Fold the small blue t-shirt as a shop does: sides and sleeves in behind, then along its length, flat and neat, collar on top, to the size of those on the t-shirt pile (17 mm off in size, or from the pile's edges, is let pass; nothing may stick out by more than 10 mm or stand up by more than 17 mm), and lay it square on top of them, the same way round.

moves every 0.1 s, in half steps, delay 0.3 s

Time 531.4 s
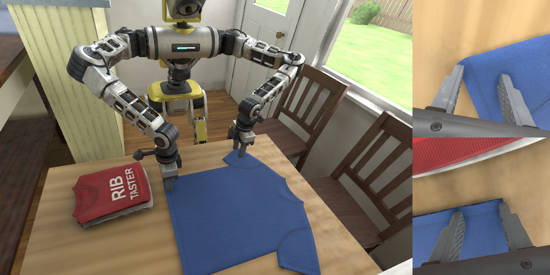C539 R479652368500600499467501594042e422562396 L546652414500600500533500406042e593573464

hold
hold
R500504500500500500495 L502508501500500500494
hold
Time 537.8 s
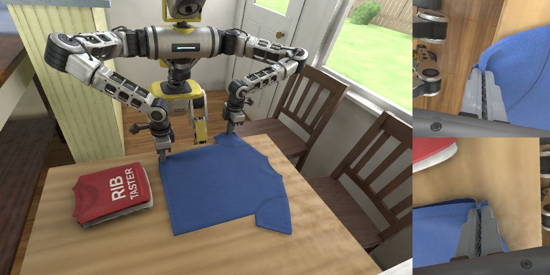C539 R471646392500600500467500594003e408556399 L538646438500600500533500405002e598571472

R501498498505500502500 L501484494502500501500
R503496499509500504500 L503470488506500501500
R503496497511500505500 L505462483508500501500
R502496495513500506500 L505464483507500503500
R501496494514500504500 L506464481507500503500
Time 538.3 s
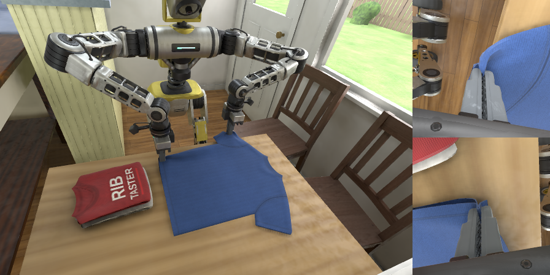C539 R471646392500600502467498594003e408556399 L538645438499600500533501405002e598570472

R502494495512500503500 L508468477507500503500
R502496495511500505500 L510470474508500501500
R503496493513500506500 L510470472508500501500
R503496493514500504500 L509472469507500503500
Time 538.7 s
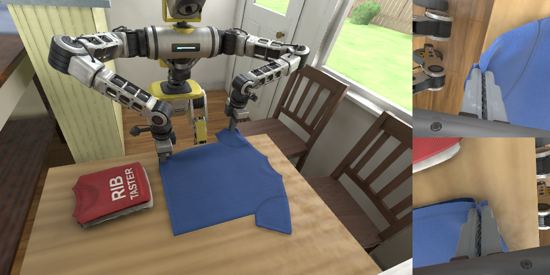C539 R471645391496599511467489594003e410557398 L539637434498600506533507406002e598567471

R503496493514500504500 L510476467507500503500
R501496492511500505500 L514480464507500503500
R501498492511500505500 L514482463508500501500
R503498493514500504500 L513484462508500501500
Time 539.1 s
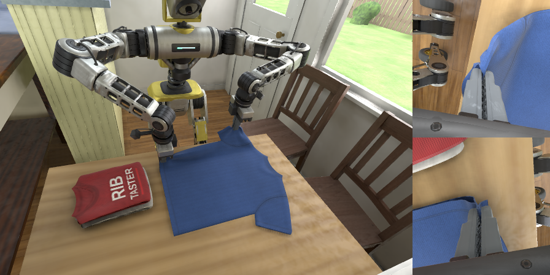C539 R472644389493598520468479592003e413559398 L541631428496599512532513406002e596564469

R503498493514500504500 L513486462505500502500e484494477
R503498493511500505500 L515490461505500502500e485492480
R503498493511500505500 L515494461507500503500
R502500490513500506500 L513498460508500501500
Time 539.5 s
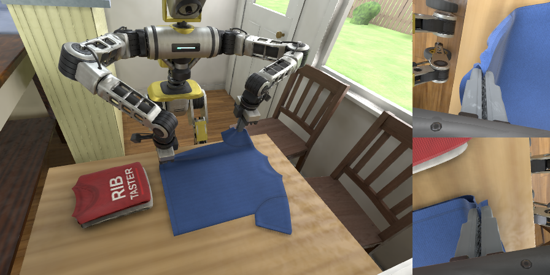C539 R472643387490595529469470590003e417561397 L544627420494598518532519407002e594564465

R501500492512500503500 L513500462506500501500
R502500495508500501500 L509500475
hold
L500500500500500500500
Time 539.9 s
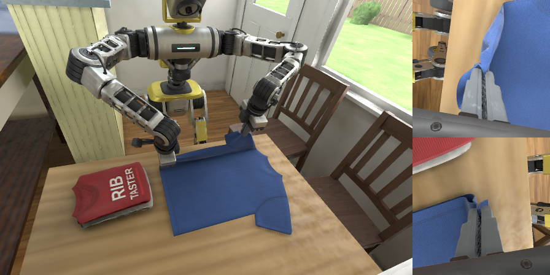C539 R473643386487592537470461587003e422564396 L547625412492597523532524408002e590563459

hold
hold
hold
hold
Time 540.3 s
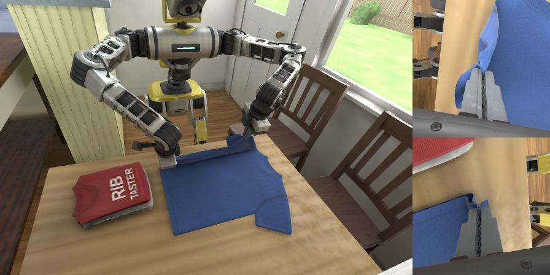C539 R473643385486591540470457585003e423565396 L548625408492597524531526409002e588564457

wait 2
R499500502
R498500505 L498500504 B502500500
R497500507 L497500507 B504500500
R496500509 L498500510 B506500500
R496500514 L496500514 B507500500
R495500517 L495500517 B508500500
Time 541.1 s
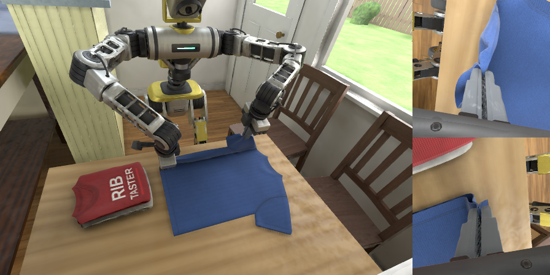C539 R473643385486591540470458586003e423565396 L548625409492597524532526409002e588564457

R494500519 L494500519 B510500500
R493500521e490486502 L493500521 B511500500
R491500525e486490502 L492500523 B513500500
R490500526e486492502 L490500526 B514500500
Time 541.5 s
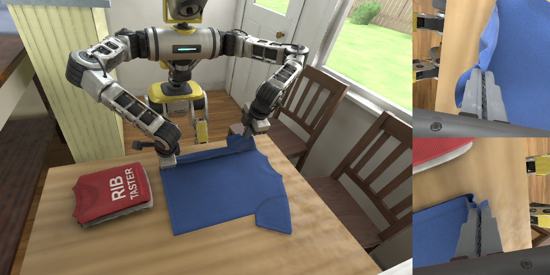C539 R473643385486591540470458586003e422564393 L548625409492597524532525409002e590564456

R490500526e483492503 L490500526502500501500 B514500499
R490500528e486494502 L490500528 B515500499
R489500530e481498503 L489500530 B516500500
R489500530 L489500530 B516500500
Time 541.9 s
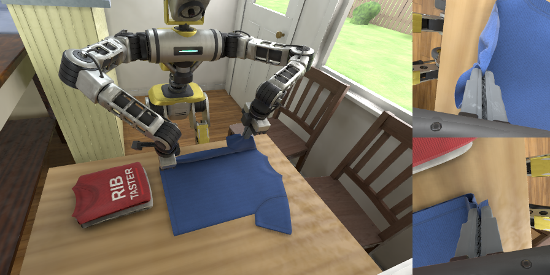C539 R473643385486591540470458586003e421562388 L548625409492597524531525409002e594563454

R489500530 L490500533 B516500500
R488500532 L490500533 B517500500
R488500532 L489500530 B517500500
R489500530 L489500530 B516500500
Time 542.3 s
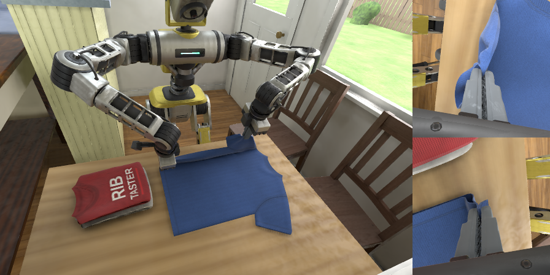C539 R473643385486591540470458586003e419561383 L548625408492597525531526409002e598563450

R489500530 L489500530e506490511 B516500500
R492500529 L489500530e506490511 B515500500
R491500526 L491500526e505498509 B514500500
R491498526 L491498525 B514500500
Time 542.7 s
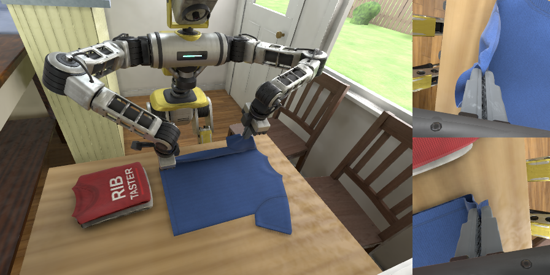C539 R473643385486591540470458586003e417560377 L548625409492597525531526409002e603563446

R491498525 L491500525 B513500500
R493500521 L493502521 B511500500
R494500519 L494500519 B510500499
R495500517 L495498517 B509500499
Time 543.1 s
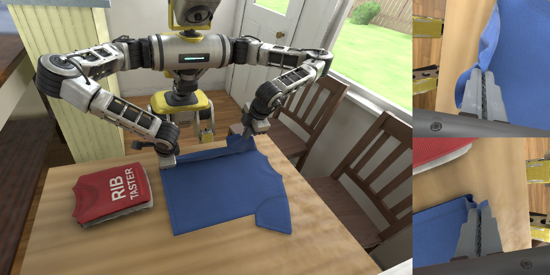C539 R473643385486591540470458586003e417560372 L548625408492597524531526409002e606562442

R495500511 L494500513 B507500500
R496500509 L496500509 B505500501
R497500507 L499500508 B503500500
B502500500
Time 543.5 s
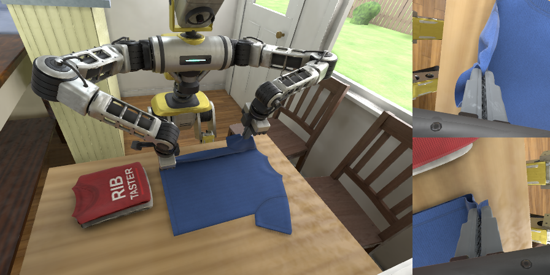C539 R473643385486591540470458586003e417560368 L548625408492597525531526409002e608562439

R499500502
L500500500
hold
hold
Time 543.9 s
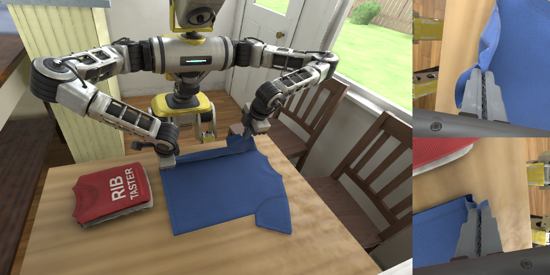C539 R473643385486591540470458586003e416560367 L548625408492597525531526409002e609563438

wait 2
E498507
E493528
E486554
E482568
E484561
hold
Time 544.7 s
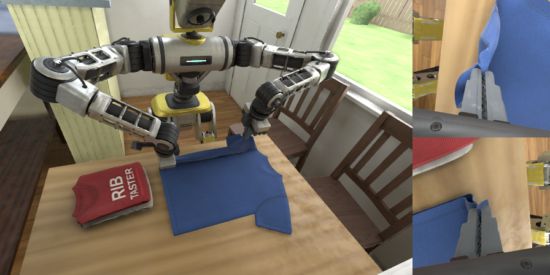C539 R473643385486591540470458586003e416560367 L548625408492597525531526409002e609563438

hold
hold
hold
hold
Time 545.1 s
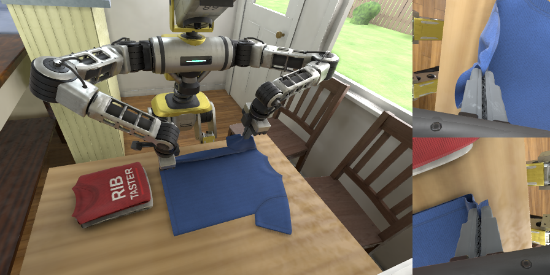C539 R473643385486591540470458586003e416560367 L548625408492597525531526409002e609563438

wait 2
R501502498504500501500 L505504487506500502500
R501504496508500503500 L509506474511500504500
R504504495509500503500 L511510468513500505500
R502502494509500503500 L511510468513500505500
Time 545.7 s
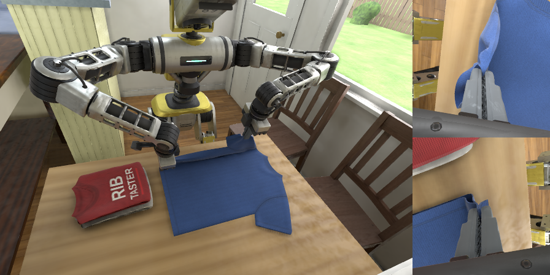C539 R473643385486591540470458586003e416560367 L548625408492597525531526409002e609563438

R502502494509500503500 L511512470513500505500
R502504494509500503500 L511514470511500504500
R502506494508500503500 L511518470511500504500
R502504494508500503500 L512520472513500505500
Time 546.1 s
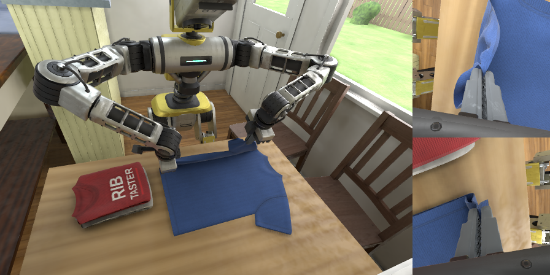C539 R473643384485588545471452583003e418561366 L550627402488594533530535412002e607565434

R502504494509500503500 L509522474513500505500
R501506496509500503500 L509524475513500505500
R501506496509500503500 L508526477513500505500
R502506494509500503500 L507526479514500503500
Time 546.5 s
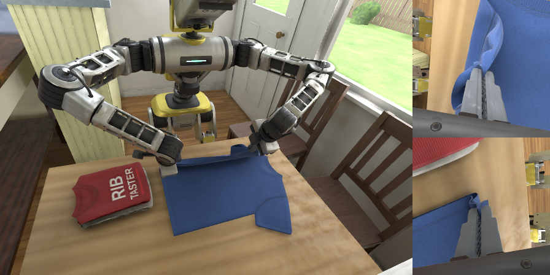C539 R474644383483584551472446580003e421564365 L552630396485589542529545415002e603568429

R502506494509500503500 L507528479512500502500
R502506494508500503500 L507530481511500504500
R502506494508500503500 L505532485513500505500
R502506494509500503500 L505532487513500505500e472520477
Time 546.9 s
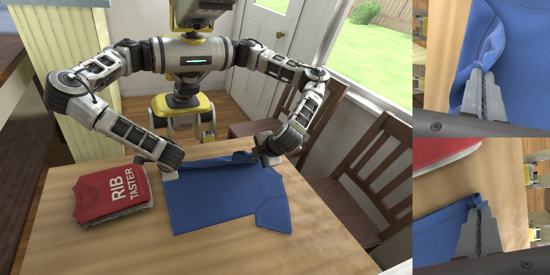C539 R474646382481580557474440576003e423566364 L554636391482584551527554421002e599573423

R502508494509500503500 L504534489513500505500
R501508496509498503500 L503532492511500504500
L501520496
L501506498502500501500
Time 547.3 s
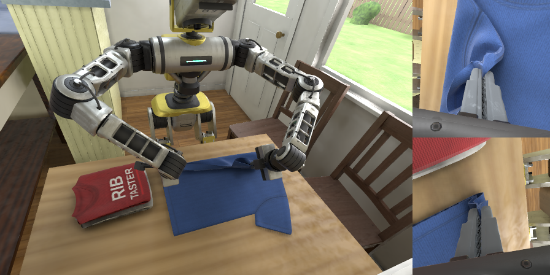C539 R475647380479576562475435572003e426569364 L555643387480578559525563426002e593578418

L500500500
hold
hold
hold
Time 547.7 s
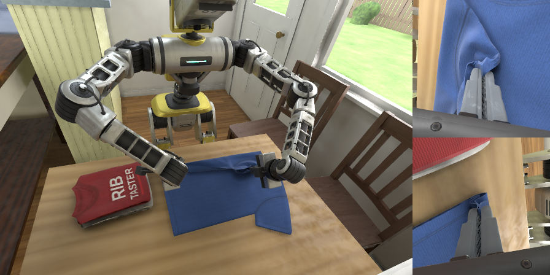C539 R475648380478573564475432569003e428571364 L556647386478574563524567430002e589582416

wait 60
L499500504
R498498499500500500510 L497500508500500500510
R499498497500500500505 L498500506500500500506
R501498498
R503498499500500500505 L501500498500500500506
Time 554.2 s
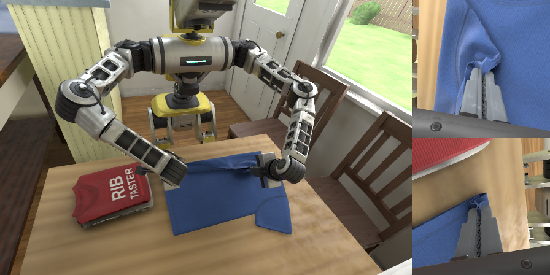C539 R475648380478573564475432569003e428571364 L556647386478574563524567430002e589582416

R501498498500500500511 L501500498500500500511
R501498496
R501498496 L501498498
R503498491 L503498492
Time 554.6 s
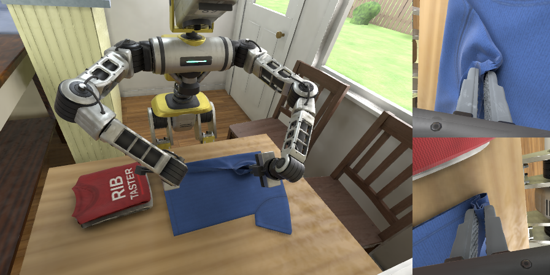C539 R475647380478573564475432569012e428571364 L555647387478574563524567430012e590582416

R506498483 L505498485
R507500479 L507500481498500499500
R507500479 L506500483
R508500477 L506498483498500499500
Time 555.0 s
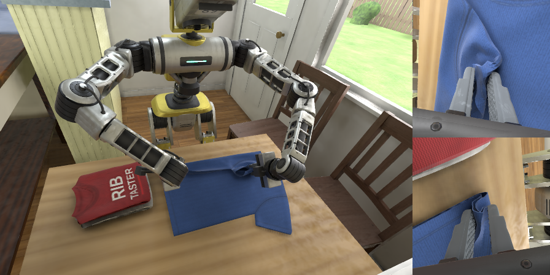C539 R475647378478573564475432569018e428571364 L556647386478574563524567430018e589582416

R508500477500500500503 L507498481498500499503
R507500479 L507498481498500499500
R507498479 L507498481498500499500
R507498479e520494498 L507498481498500499500
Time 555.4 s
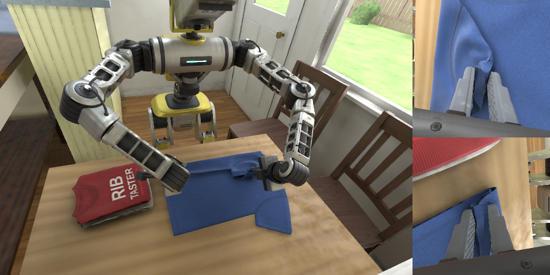C539 R477647374478573564476432569018e431571363 L557646382478575562524566429018e586582414

R507498479498500499500e515496499 L506498483496500499500
R509490475491500497500e504486499 L506492483491500497500
R509482475483500494504e490476499 L505482480483500494504
R510476476479500493500 L507476479479500493500
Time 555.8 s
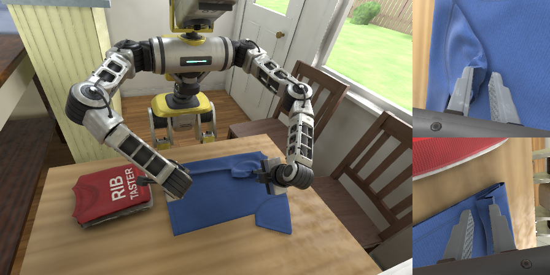C539 R478647369478573565476432569021e435572363 L558646378478576561525565428021e583582412

R508476477479500493503 L508478482480500491503
R509474475479502493500 L507476481481500493500
R509476475479500493500 L507478481481500493500
R509476475479500493500 L507478481481500493500
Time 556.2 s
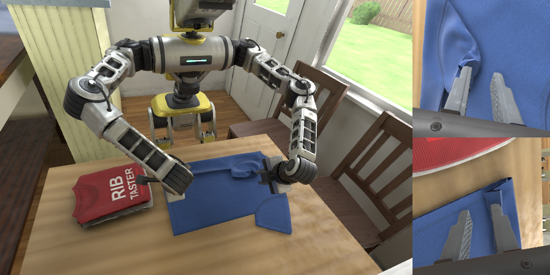C539 R480643364480580557473440575025e434568363 L560643374481583553527556422025e586578413

R508478477481500493500 L507478481481500493500e516474510
R505486485487500495500 L504486489489500496500e510482508
R502496494496500499503 L501496496496500499503e503494503
Le500498500
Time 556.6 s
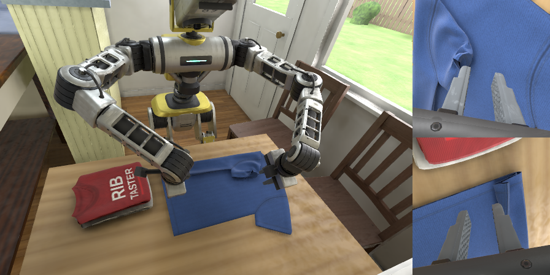C539 R482638359485589543470454584028e430561364 L561638370486590540530543415028e590573415

hold
hold
hold
hold
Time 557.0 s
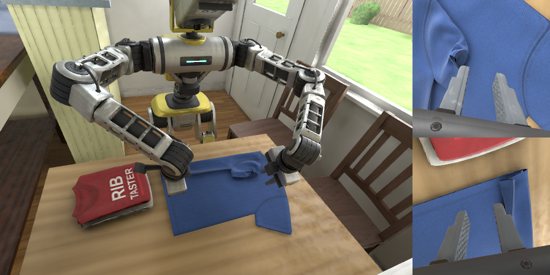C539 R483636357487591539470459586031e429560364 L562636368488593535530537412031e591570416

hold
R492504518489500496493 L494504517491500497493
R483508536479500493487e454472511 L488506534481500493487
R479508548475500491500 L487504544477500492500
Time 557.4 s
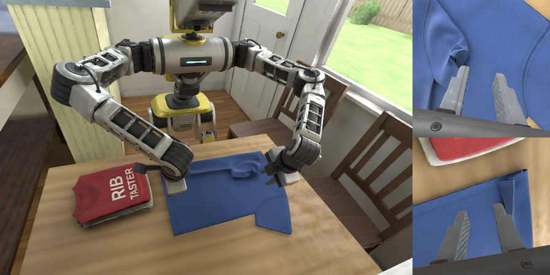C539 R483636357487591539470459586031e429560364 L562636368488593536530538412031e591570416

R482508547475500491493 L486506542477500492494
R482510547477500492500 L486508540479500493500
R482508545477500492497 L486506540479500493496
R482508547475500491500 L486506542479500493500
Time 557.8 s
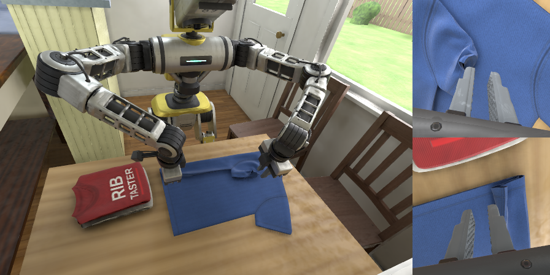C539 R479638365491596525468474591011e422556366 L559637375493597523532524408011e598568422

R483508543477500492500e466500512 L486508540479500495500
R487514531483500494500e475514506 L489514530482500496500
R493518519487500495494e485520501 L493518519489500496495
R495522513489500496500 L495522513492500497500
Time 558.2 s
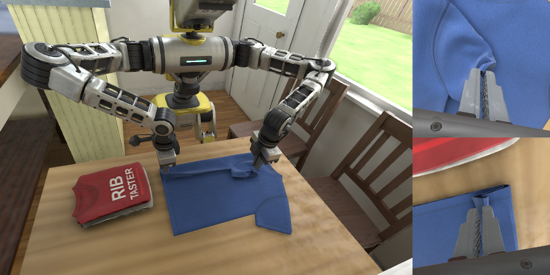C539 R476640374498600507467493594006e413553369 L556639384498600507533507406005e604566430

R496520511491500497500 L496520511492500497500
R497518508494500498500 L497520508494500498500
R499518502e499518497 L499518504
R500518500e499522497 L499518502
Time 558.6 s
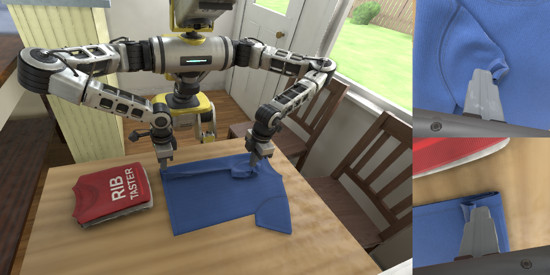C539 R474644379501600497467504594000e410556370 L555643388501600498533498406000e607567434

R500516500e496524499 L500518500
R500516500 L501518498
R500516500 L500518500
R500516500 L500518500
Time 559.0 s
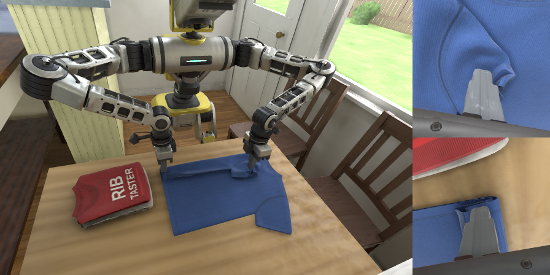C539 R474647379502600495467505594000e409560369 L554647389501600496533496406000e607569434

R500516500 L500518500
R500510500
L500504500
hold
